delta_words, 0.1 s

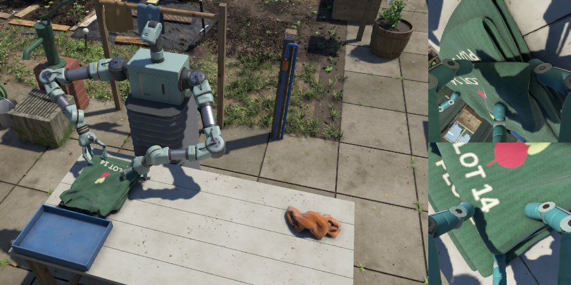R -599 1446 1434, 37 82 -44, -93 29 -24, 70, tips 0 -43 146, 37 22 146, -37 22 146. L -413 1465 1355, -64 74 22, 67 67 -31, 75, tips 0 46 147, 39 -23 146, -39 -23 147. Base. Camera 1523, 0 68 73, 100 -1 0

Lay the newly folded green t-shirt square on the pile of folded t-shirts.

R right 3 up 1 near 5 open 1t500500500i500500500m500500500 L left 4 up 11 away 1 tipaway 0 close 1t500500500i501500500m500500500 B500500500
